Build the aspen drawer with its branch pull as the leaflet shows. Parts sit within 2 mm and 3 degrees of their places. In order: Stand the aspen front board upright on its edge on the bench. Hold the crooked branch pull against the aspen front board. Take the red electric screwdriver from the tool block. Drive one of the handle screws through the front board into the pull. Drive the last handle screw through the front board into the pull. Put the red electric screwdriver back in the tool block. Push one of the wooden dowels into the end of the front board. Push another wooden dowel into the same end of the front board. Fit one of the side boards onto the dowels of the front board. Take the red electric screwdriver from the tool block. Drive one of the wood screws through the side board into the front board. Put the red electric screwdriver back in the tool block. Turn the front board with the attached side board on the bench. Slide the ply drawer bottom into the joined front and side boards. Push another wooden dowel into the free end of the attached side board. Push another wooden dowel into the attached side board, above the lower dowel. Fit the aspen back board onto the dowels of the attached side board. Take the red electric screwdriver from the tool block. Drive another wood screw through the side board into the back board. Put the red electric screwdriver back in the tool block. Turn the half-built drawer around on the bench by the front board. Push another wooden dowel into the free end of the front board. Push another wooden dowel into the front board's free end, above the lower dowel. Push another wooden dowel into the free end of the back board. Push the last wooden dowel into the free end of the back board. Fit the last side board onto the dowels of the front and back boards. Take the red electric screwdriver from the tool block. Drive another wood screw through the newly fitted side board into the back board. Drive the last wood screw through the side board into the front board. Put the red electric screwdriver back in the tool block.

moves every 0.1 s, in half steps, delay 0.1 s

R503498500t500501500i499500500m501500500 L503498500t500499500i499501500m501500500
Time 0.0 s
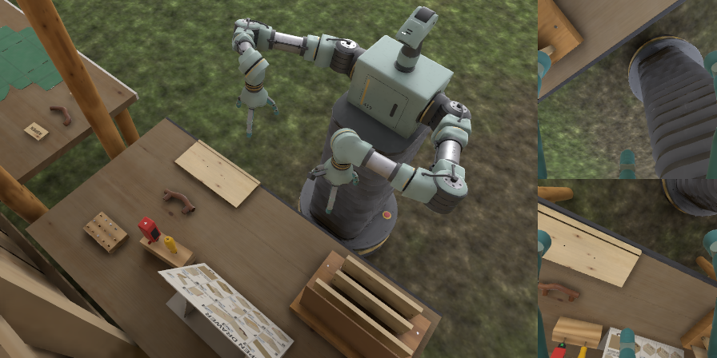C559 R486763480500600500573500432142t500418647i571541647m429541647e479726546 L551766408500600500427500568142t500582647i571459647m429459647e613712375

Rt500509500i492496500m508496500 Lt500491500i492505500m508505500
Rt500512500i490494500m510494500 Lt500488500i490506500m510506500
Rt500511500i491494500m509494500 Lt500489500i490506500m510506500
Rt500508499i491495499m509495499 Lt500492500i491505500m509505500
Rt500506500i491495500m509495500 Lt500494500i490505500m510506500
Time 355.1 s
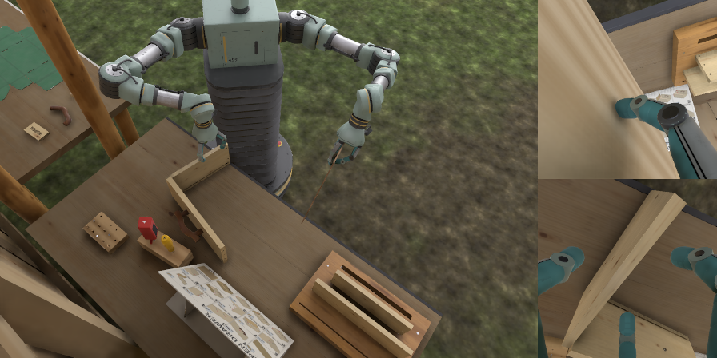C559 R441798470499600500566500425089t500447647i545526647m455526647e374719480 L557769434470587461586507450016t500495640i512482650m488482649e601734520

R499498506500506500500 L435522472459568489500
L435524474457568487500
L432524476457566487500
L430526478455566487500
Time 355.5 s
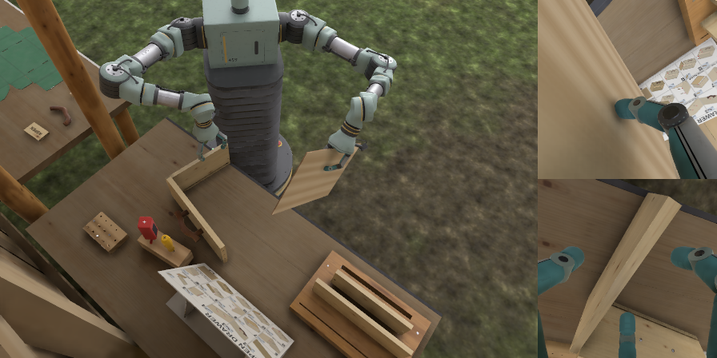C559 R441798470500600500562500422089t500447647i545526647m455526647e375719480 L547773429461581457563490423017t500495640i512481650m488481649e600739518

L426530481455566489500
L423532483453564488500
L419534486451562488500
L417536488449562488500
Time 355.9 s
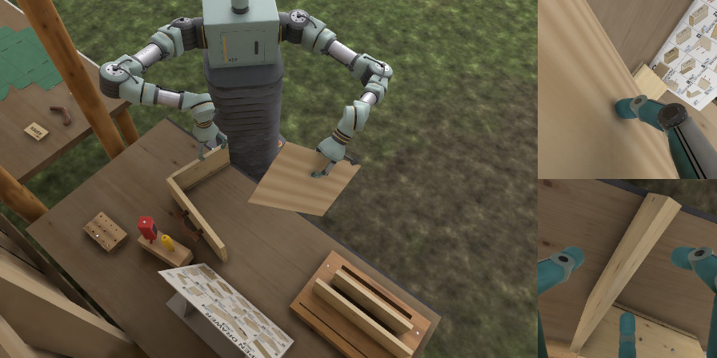C559 R441798470500600500562500422089t500447647i545526647m455526647e375719480 L536778426451574454533467412017t500495640i512481650m488481649e597745516

L414540492447560488500
L414542494445558488500
L412546496443556487500
L412548498443554487500
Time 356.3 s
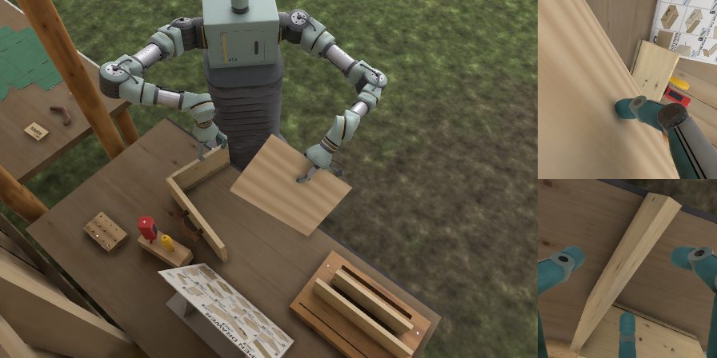C559 R441798470500600500562500422089t500447647i545526647m455526647e375719480 L523784424440565452503443418017t500495640i512481650m488481649e594753513

L407552501441552487500
L407554503439550489500
L405554505437546489500
L409554505439542489500
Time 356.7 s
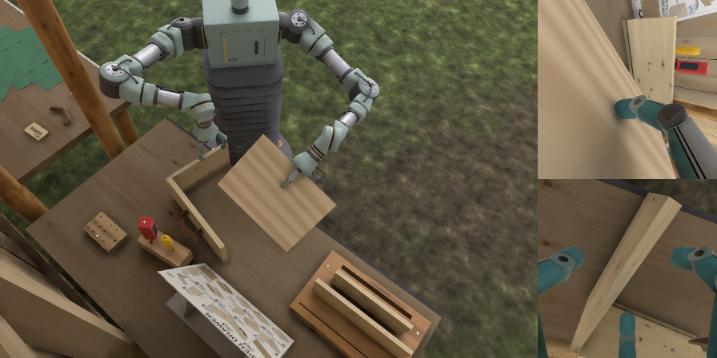C559 R441798470500600500562500422089t500447647i545526647m455526647e375719480 L510792423431554452479422441017t500495639i512481650m488481649e589763511

L423544505447534492500
L441534505459526493500
L463520504474516497500
L481508504
